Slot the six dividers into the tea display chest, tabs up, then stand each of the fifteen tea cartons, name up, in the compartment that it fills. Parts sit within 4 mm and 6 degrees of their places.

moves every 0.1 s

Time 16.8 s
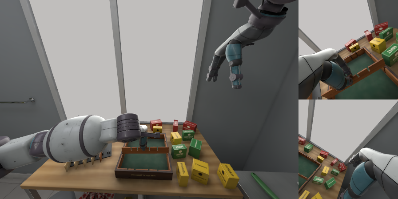C520 R567515342500600500504500600119t521486652i530630654m506630655e636467224 L492608354507600507496507400000t522451653i530432654m506431654e373573305 E502520

L498506500
L498505500
L499505500
L500504500500500501500
L501504500500500502500
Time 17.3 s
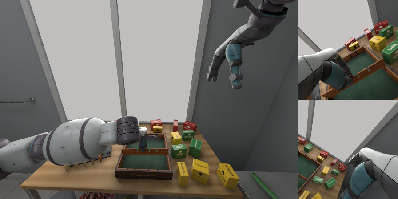C520 R567515342500600500504500600119t521486652i530630654m506630655e636467224 L491611354507600506496507400000t522451653i530432654m506431654e373574304 E502520

L502503500500500503500t498487495e503497504
L502503500e504496504
L502502500500500502500
hold
hold
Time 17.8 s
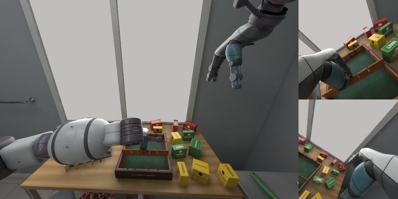C520 R567515342500600500504500600119t521486652i530630654m506630655e636467224 L492612354503600507495507400000t522451653i530432654m506431654e375573306 E502520

L500501499
hold
L500500500
L500500500
L500503500
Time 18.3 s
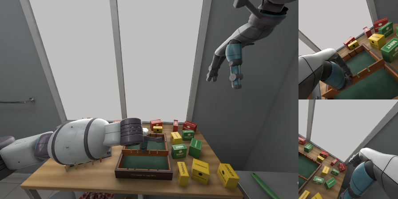C520 R567515342500600500504500600119t521486652i530630654m506630655e636467224 L492612354503600507495507400000t522451653i530432654m506431654e375574306 E502520

L500507500
L500513501499500501500
L500518501
L500516501
L500510500
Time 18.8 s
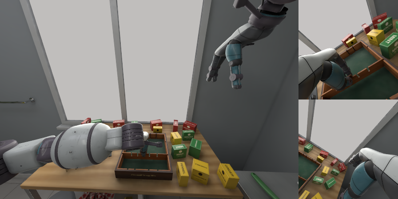C520 R567515342500600500504500600119t521486652i530630654m506630655e636467224 L492619354502600505495506400000t522451653i530432654m506431654e375577305 E502520

hold
hold
hold
hold
L500501501t499490497i500507497m500503499
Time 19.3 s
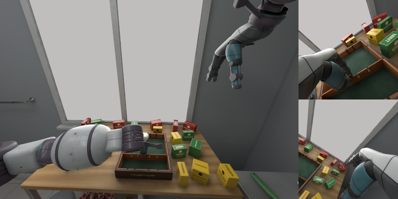C520 R567515342500600500504500600119t521486652i530630654m506630655e636467224 L492620354502600506495506400000t522451653i530432654m506431654e375578305 E502520

Lt500497499i500502499m500501500
Lt500501500i500499500m500499500
L500500500
Li500499500m500499500
L500499500t500501500i500499500m500499500
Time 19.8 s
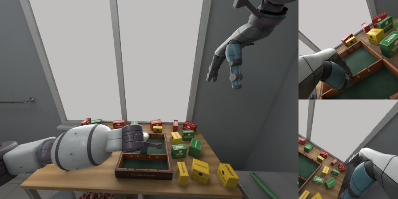C520 R567515342500600500504500600119t521486652i530630654m506630655e636467224 L492620354502600506495506400003t522453653i530430654m506430654e375578305 E502520

L500493500t500503500i500497500m500497500
L498485501500501500500t500508500i500493500m500494500e498489501
L491477504500505500500t500510500i500490500m500490500e488483495
L481475507500509501500t500509500e478481487
L463483514499517501500e459482469
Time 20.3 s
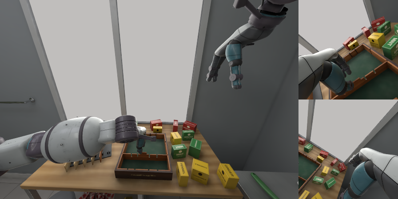C520 R567515342499600500504500600119t521486652i530630654m506630655e636467224 L487611356502600506485506401024t522464653i530420654m506420654e370572303 E502520

L448493520499525500500
L440499523499528499500
L440500523500528499500e455482450
L444500523500527499500e466481459
L448499522500525499500
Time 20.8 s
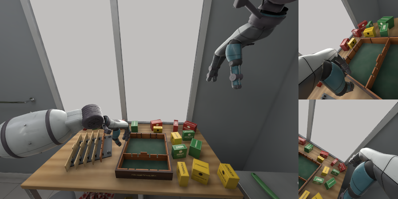C520 R567515342500600500504500600119t521486652i530630654m506630655e636467224 L458610368503600504440505420026t522465653i530419654m506419654e348563280 E502520

L450501520500523499500
L450502520500523499500
L450503520500523499500
L451505520500524500500
L451506520500524500500e504504506
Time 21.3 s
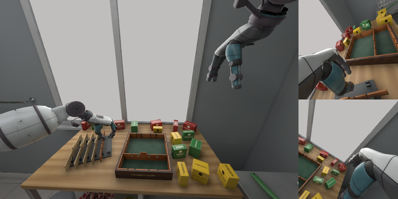C520 R567515342500600500504500600119t521486652i530630654m506630655e636467224 L434611377506600503414507449026t522465653i530419654m506419654e343564273 E502520

L458505518500521500500
L472504512500514501500
L487503505499507501500
L496501501
hold
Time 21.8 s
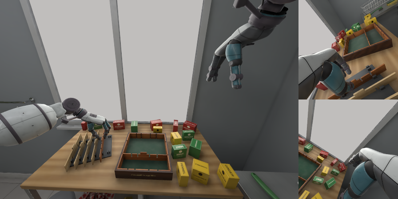C520 R567515342500600500504500600119t521486652i530630654m506630655e636467224 L421612383507600502405507469026t522465653i530419654m506419654e345565276 E502520

L500500500
hold
hold
L500503500t500499500m500501500
L500507500t500495500i500504500m500504500
L499513499m500505500
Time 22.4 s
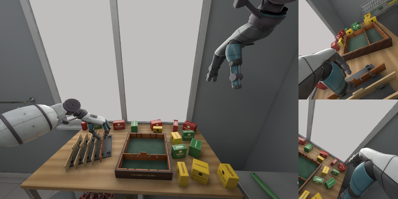C520 R567515342500600500504500600119t521486652i530630654m506630655e636467224 L421614383506600502405507469021t522462653i530421654m506421654e345566276 E502520

L499516500t500495500i500504500m500505500
L500514500t499496500i500504500m500505500
L500509500501500499500t499496500i500504500m500505500
L500504500t500496500i500504500m500505500
Lt500496500i500505500m500505500
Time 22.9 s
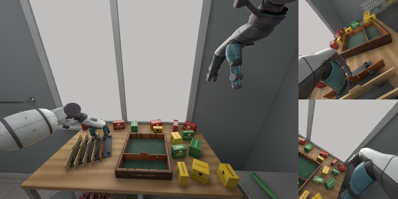C520 R567515342500600500504500600119t521486652i530630654m506630655e636467224 L420619383507600503405507469009t521457653i530427654m506429654e345568275 E502520

Lt500496500i500505500m500505500
L500499500t500496500i500505500m500505500
L500495500t500500499i500505500m500501500
L500488500t500498499i500500499m500501499
L500473500t501492498i500502499m500503499e500489503
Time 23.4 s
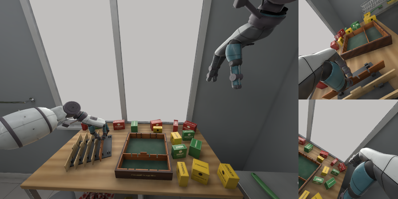C520 R567515342500600500504500600119t521486652i530630654m506630655e636467224 L421616383507600503405508469002t521454653i530432654m506432655e345567275 E502520

L501460500t501487496i500505497m500504498e500483504
L504458500500499500500t501485495i500508497m501505497
L510466498499496500500t501487496i499509497
L524479498499489500500m501505498
L538491499500482501500
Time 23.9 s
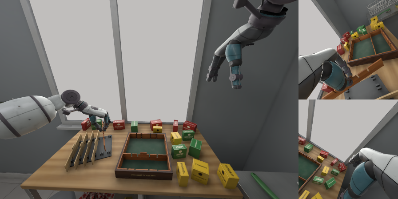C520 R567515342500600500504500600119t521486652i530630654m506630655e636467224 L428599382506600502409507459000t522452653i529432654m506433654e345561276 E502520

L549499498501477501500
L555500497501474500500e506493510
L557500496501474499500e509493514
L556500497501474499500e515499521
L558501497501473500500e524516530
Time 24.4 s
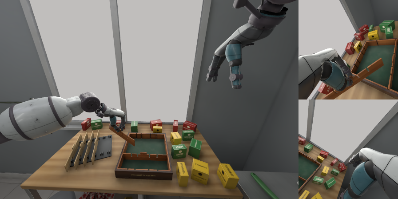C520 R567515342500600500504500600119t521486652i530630654m506630655e636467224 L456599381504600504438506422000t522452653i529432654m506433655e349559283 E502520

L562502497501471500500e535525539
L565501497501470500500e545520546
L565499497501470500500e554509550
L560502497501472501500e555505547
L548506497501478501500e551505538
